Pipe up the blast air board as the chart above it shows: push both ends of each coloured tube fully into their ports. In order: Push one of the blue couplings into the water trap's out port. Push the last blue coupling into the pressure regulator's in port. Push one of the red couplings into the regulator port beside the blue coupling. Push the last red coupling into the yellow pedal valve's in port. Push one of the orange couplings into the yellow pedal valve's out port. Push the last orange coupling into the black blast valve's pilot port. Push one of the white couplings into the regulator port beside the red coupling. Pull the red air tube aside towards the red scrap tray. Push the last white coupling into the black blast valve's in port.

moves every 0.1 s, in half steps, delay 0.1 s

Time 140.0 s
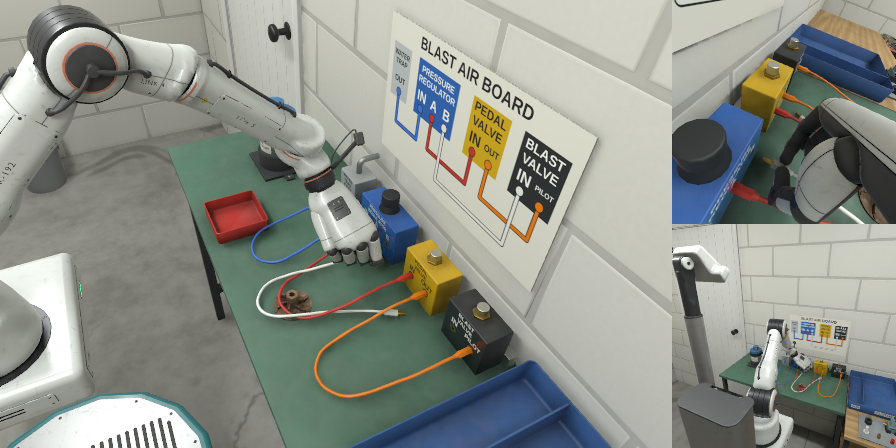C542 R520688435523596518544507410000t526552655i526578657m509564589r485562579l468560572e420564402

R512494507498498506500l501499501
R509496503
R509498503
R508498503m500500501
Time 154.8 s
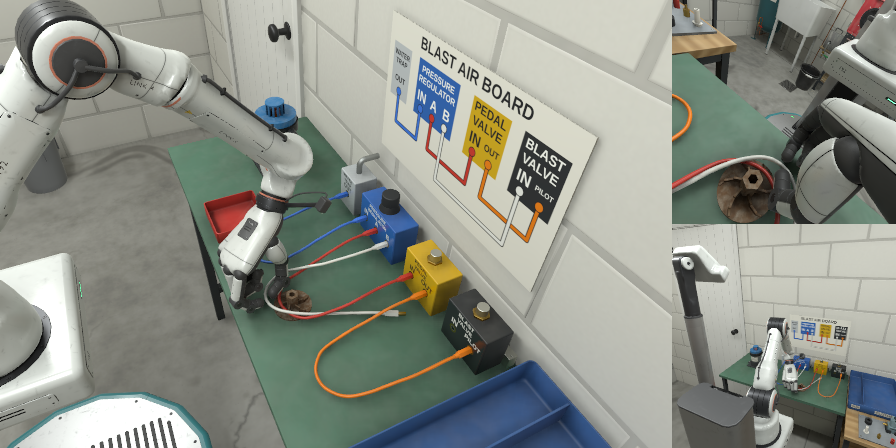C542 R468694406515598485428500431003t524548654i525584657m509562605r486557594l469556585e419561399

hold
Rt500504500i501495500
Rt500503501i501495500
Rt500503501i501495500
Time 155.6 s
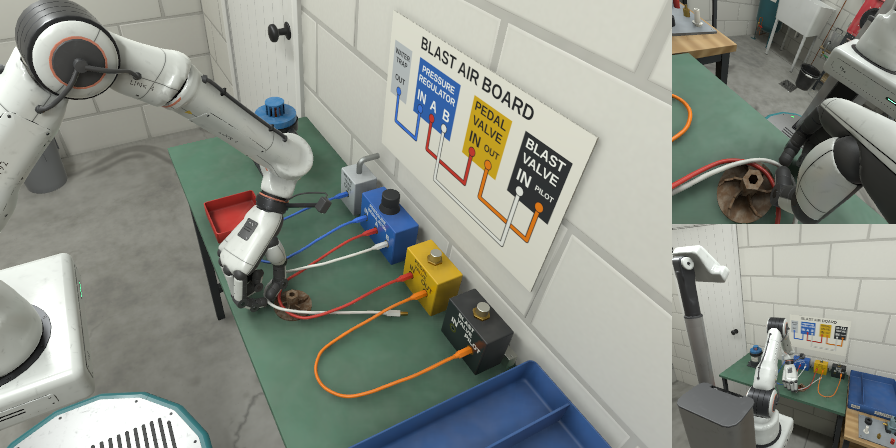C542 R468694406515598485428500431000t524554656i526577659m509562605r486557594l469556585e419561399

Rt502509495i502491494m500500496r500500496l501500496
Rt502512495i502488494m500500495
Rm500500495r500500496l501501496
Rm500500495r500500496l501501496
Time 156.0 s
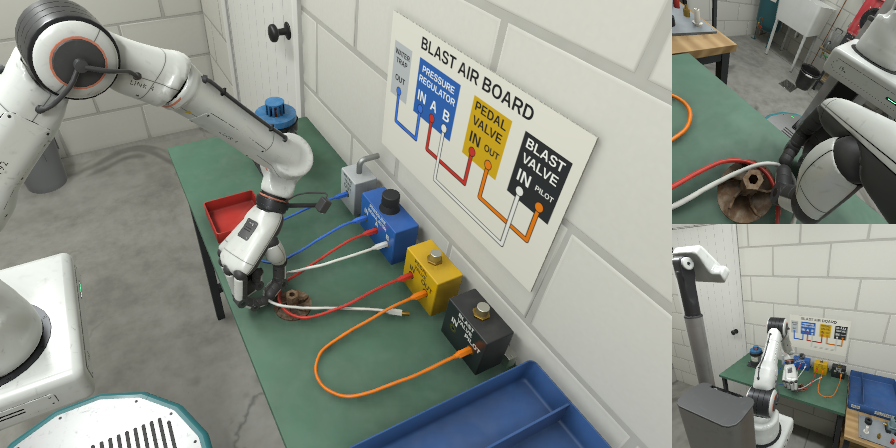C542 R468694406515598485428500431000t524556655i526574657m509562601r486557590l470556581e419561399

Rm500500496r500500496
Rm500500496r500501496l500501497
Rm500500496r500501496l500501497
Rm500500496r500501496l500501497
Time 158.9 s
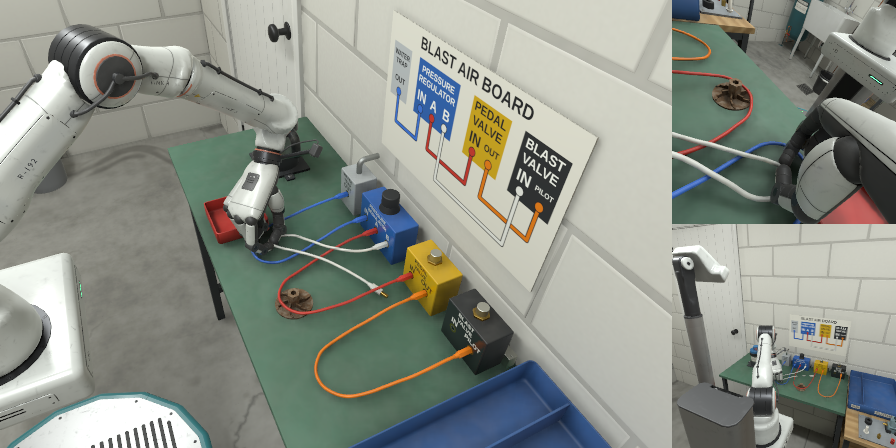C542 R466696447517598488444500417000t524556655i526574658m510564589r486561579l469559572e415576420

Rt501507496i501493495m500499502r499500501l500500501
Rt501497498i500504497m500497505r500497504l501498505
Rt500486500i498516499m499500509r500498507l501497510
Rt500483501i498519500m499499509r500498512l501498506
Rt499486501i498516501r500499509
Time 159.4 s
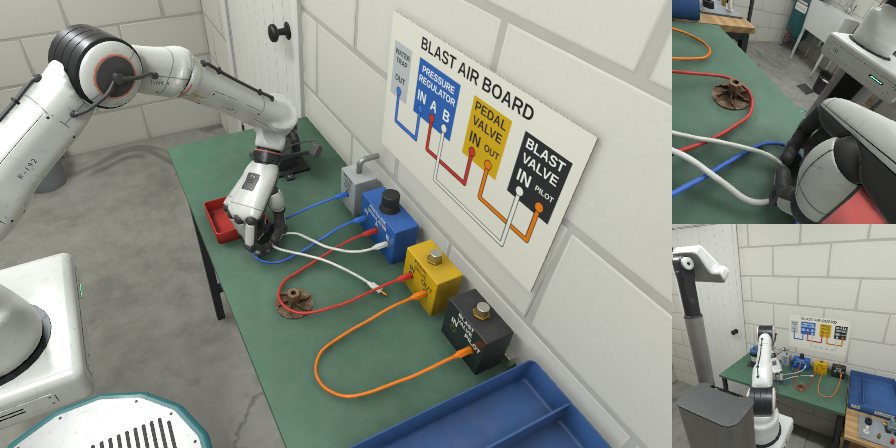C542 R466696447517598488444500417000t525551654i526581656m509562594r486558584l469557578e415576420

Rt499494500i499507500m500500503r500499506l500500502
Ri500501500m500500506
Rl500500502
Rl501500502
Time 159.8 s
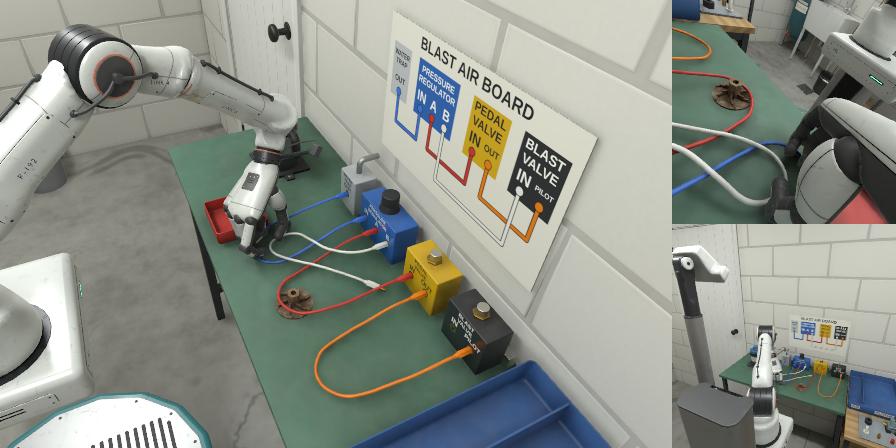C542 R466696447517598488444500417020t524538655i524596657m509562602r486557594l469556582e415576420

hold
R499494497
R499492497l500499501
R499490497
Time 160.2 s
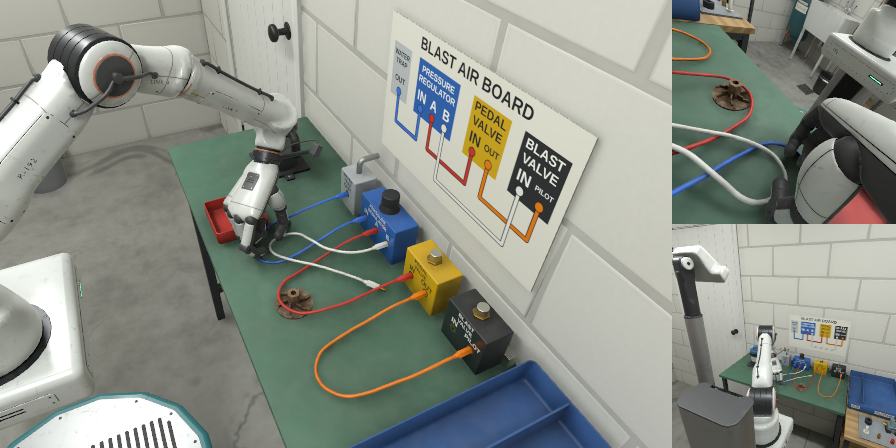C542 R466695447517598489444500417020t523538655i524596657m509562605r486557594l470556584e415576420

R499488497
R499482497l501500500
R499478497
R499474497
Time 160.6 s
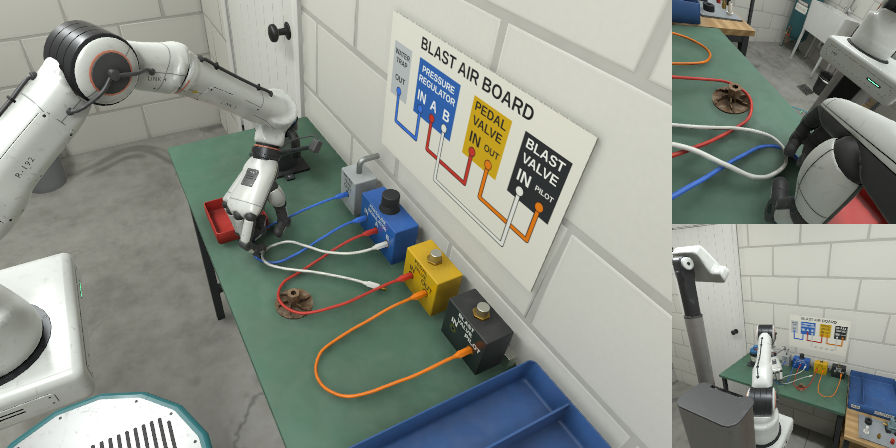C542 R466693447517598489445500417020t523538655i524596657m509562605r486557594l470555584e414574419

R501470498
R501464498
R499460497
R499456497
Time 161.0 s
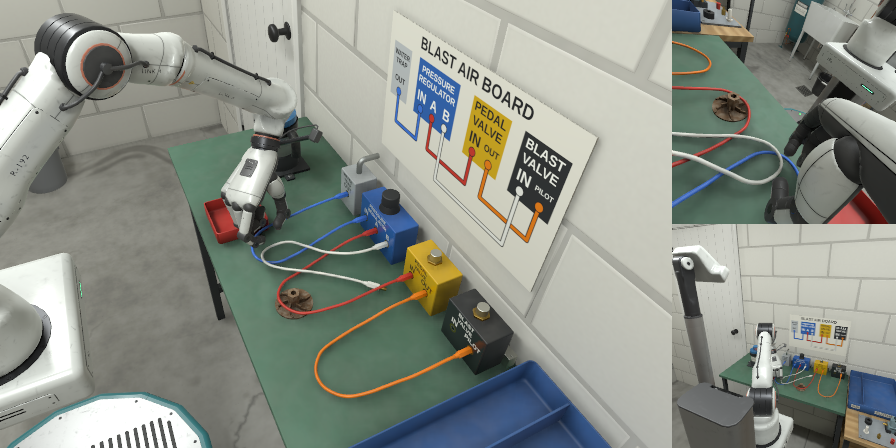C542 R466686447517598489445500417020t523538655i524596657m509562605r486557594l470555584e413571417

R499450497
R501460498
R501480498
R499496497
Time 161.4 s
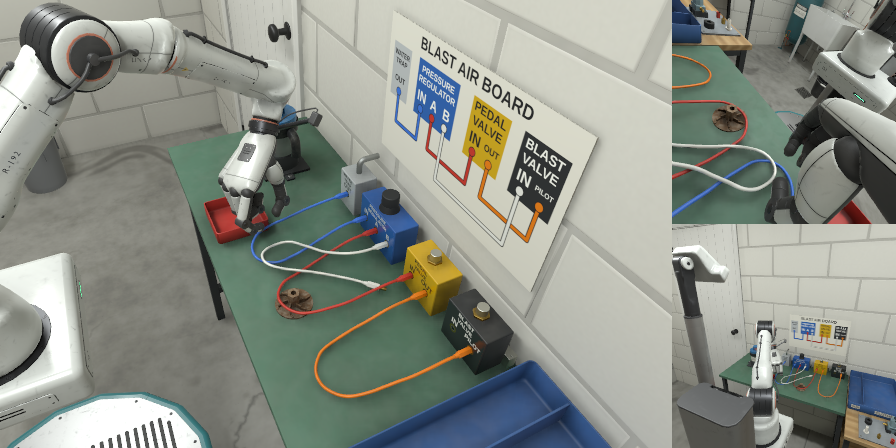C542 R466677447517598489445500417020t523538655i524596657m509562605r486557594l470555584e411567415

hold
hold
R516482485501492496500t501505500i500495500
R536466471505482493500t501510500
R556464459505474493500i501495500
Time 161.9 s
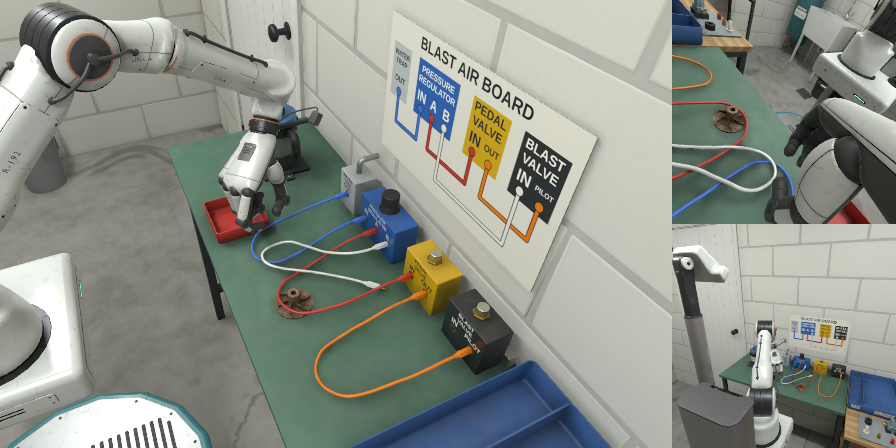C542 R468676446518598489446501416018t524539655i524594657m509562605r486557594l470555584e411566414

R569476451502470494500t500501500i501495500
R579488446499468496500t500498500i501495500
R579496446497466497500t500499500i500496500
R579508446495466496500t500503500
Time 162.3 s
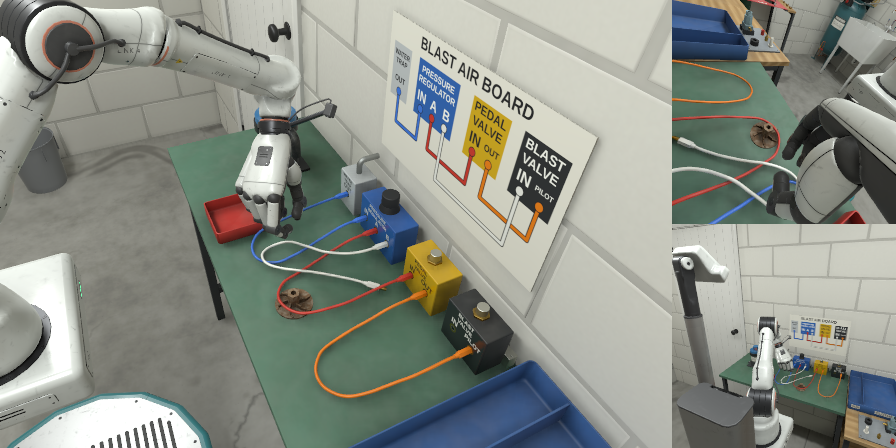C542 R482671437523597496466505406009t524545655i525588657m509562605r486557594l470555584e411560407

R576520449494468498500t500501499i500498499
R559530460494478500500t501503498i501495498m500500498r500501498l500500498
R537530475494490500500t500500499i500499499m500501500r500501500l500500501
R515518488t500503499i500497498m500500499r500500498l500500499
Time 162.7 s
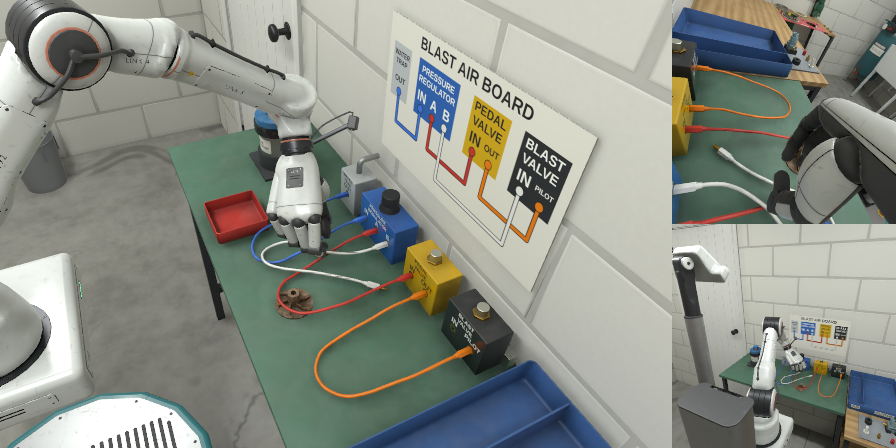C542 R498675427523597499488502401005t525547654i526585656m509562605r486557593l470555584e415561404

Rt499501501i499502501m500500501r500500501l500500501
Rt500500501m500500501
R498498499r500500501
R503500499500502500500t500497500i500503500
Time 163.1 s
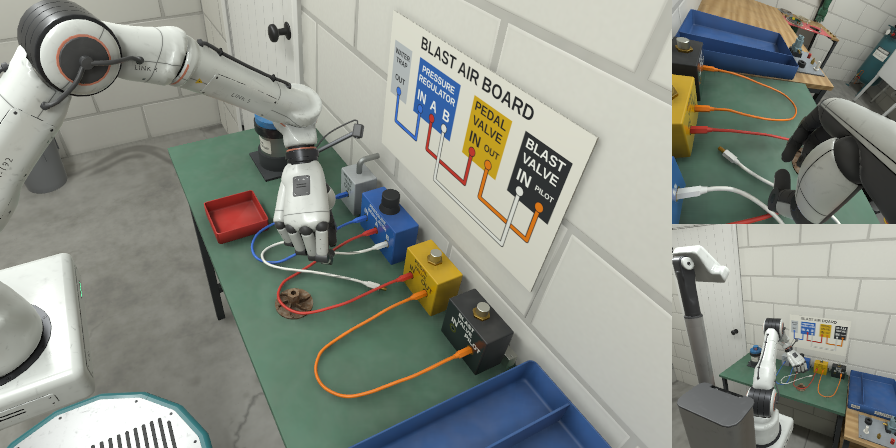C542 R500678426524597497489500401004t524548654i525585656m509562605r486557594l469555584e417563404

R519506494499514497500
R538512488498526495500t500498500
R548516486498530493500
R548516486498532493500
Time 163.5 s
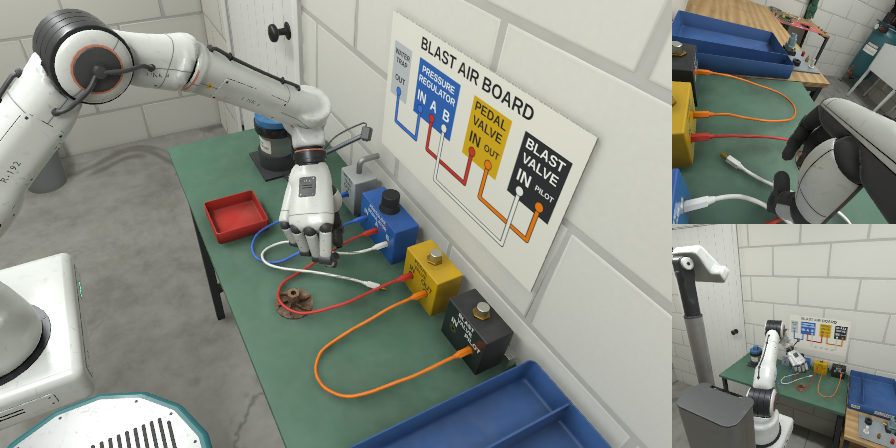C542 R505679425525597494479499402008t524545654i525588656m509562605r486557594l469555585e421568406

R546516485498532493500
R546518485498532493500
R546528485498530493500
R542540485500528494500
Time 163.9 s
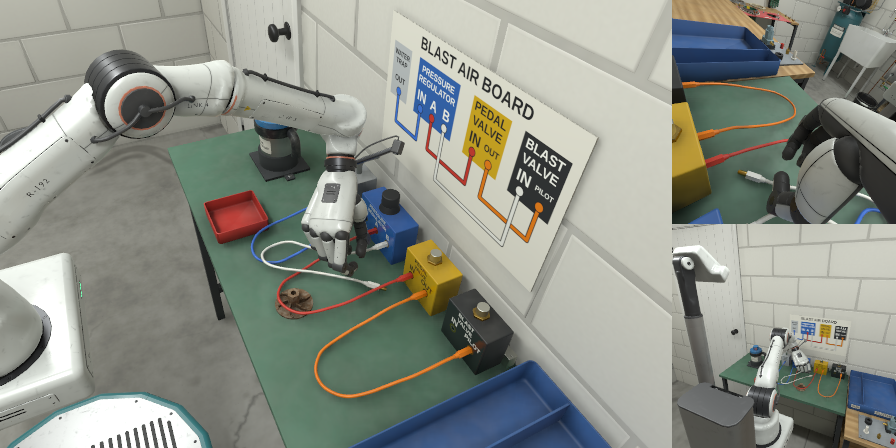C542 R515683422527595485455499410008t524545654i525588656m509562605r486557594l469555585e431583408

R529548489499520496500
R517546494499510496500
R508538496499504496500
R505530498501502498500
